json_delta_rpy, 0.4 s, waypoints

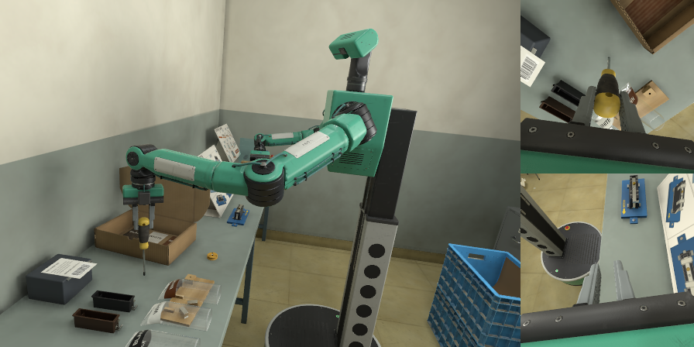R 443 -406 163, -15 73 -67, 98 20 -1, 19. L 676 470 185, -3 5 -100, -86 -51 0, 31. Base. Camera 243 1293 623, 11 -96 -27, -99 -14 9

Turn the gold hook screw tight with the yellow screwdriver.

{"right": {"position": {"x": -0.2, "y": -0.5, "z": -0.1}, "rotation": {"roll": 0.0, "pitch": -0.1, "yaw": 0.0}}, "left": {"position": {"x": 0.1, "y": 0.4, "z": -3.7}, "rotation": {"roll": 7.3, "pitch": 4.1, "yaw": 0.3}, "grip": 0.23}, "base": {"forward": 0.0, "left": -0.1, "turn_left": 0.0}}
